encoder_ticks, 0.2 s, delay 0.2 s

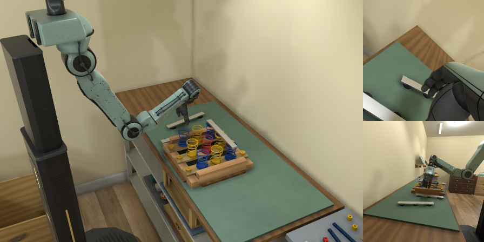R joints 8 20 99 38 -105 -73, 602 45 137, 11 -3 -99, 23 97 0, 78, tips 19 8 149, 27 105 150, 5 105 150, -17 106 145. Torso joints 712. Camera -312 -1288 1112, 48 71 -52, 83 -56 -1
2144,2275,3169,2475,856,1219,78,19,8,149,27,105,150,5,105,150,-17,106,145,712

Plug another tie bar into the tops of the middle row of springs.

2133,2244,3071,2468,952,1120,78,19,7,149,27,105,150,5,105,150,-17,106,145,713
